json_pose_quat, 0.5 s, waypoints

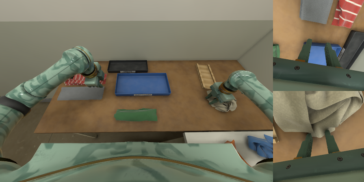R 403 -474 14, -2 0 -100, -99 -10 2, 31. L 455 203 131, 26 0 -97, 97 1 26, 33. Base. Head 0 58. Camera 140 1 545, 53 0 -85, 0 -100 0
{"right": {"position": [0.403, -0.474, 0.014], "rotation": [0.005, 0.742, -0.671, -0.008], "gripper": 0.031}, "left": {"position": [0.455, 0.203, 0.131], "rotation": [0.091, 0.698, 0.704, 0.093], "gripper": 0.033}, "base": [0.000, 0.000, 0.000], "head": [0.002, 1.012]}

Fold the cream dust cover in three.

{"right": {"position": [0.396, -0.475, 0.009], "rotation": [0.010, 0.741, -0.672, -0.010], "gripper": 0.012}, "left": {"position": [0.455, 0.202, 0.131]}, "head": [0.003, 1.012]}
